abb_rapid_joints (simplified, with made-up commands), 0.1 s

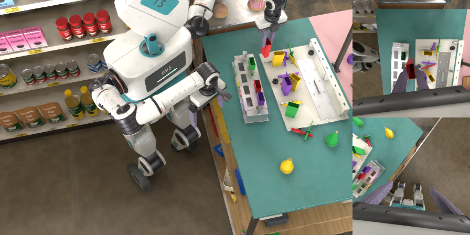R joints 122 10 -89 90 -59 97 -98, 373 14 367, 0 0 -100, 0 -100 0, 128. L joints 49 126 -49 120 112 -85 -19, 229 513 257, -1 1 -100, 36 93 1, 25. Torso joints 374. Base. Camera 964 -540 1728, -42 29 -86, 64 76 -6
T_ROB_R: MoveAbsJ [121.7,10.3,-88.9,89.7,-58.7,96.6,-98.4], v10, fine, tool0;
T_ROB_R: g_MoveTo 128.0;
T_ROB_L: MoveAbsJ [49.5,125.5,-48.6,120.4,111.8,-84.7,-18.8], v10, fine, tool0;
T_ROB_L: g_MoveTo 24.5;
Set_torso [374.2];
Set_base [0.0,0.0,0.0];

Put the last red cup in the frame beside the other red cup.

T_ROB_L: MoveAbsJ [47.4,120.8,-45.1,127.9,110.1,-82.7,-13.3], v400, fine, tool0;
T_ROB_L: g_MoveTo 20.6;
